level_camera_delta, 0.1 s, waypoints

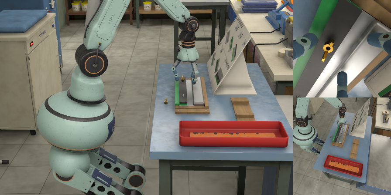R 171 706 1874, 0 100 1, 100 0 -6, 80, tips 0 -48 146, 42 24 147, -41 24 146. Base. Camera 758, -1 39 92, 100 2 0

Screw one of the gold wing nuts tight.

R505499500500500501501t500500500i500500500m500500500 B500500500
